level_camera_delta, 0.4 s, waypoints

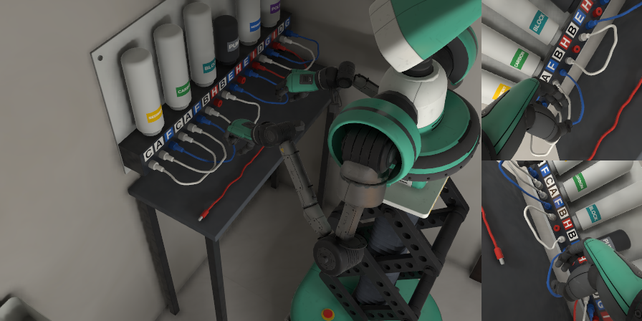R 110 1096 1297, -34 84 41, -93 -36 -4, 23, tips 15 28 125, 23 66 125, 6 66 126, -10 40 66, -21 39 60. L -49 1092 1077, -39 92 6, 53 28 -80, 23, tips 15 -28 124, 24 -66 126, 6 -66 125, -10 -40 66, -21 -39 60. Base. Camera 1241, -2 73 68, 100 3 0

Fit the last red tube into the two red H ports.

R492573422471540482500t500500500m500500500r500500500l500500500 L452570358494458464501t500500500i500500500m500500500r500500499l500500500 B500500500
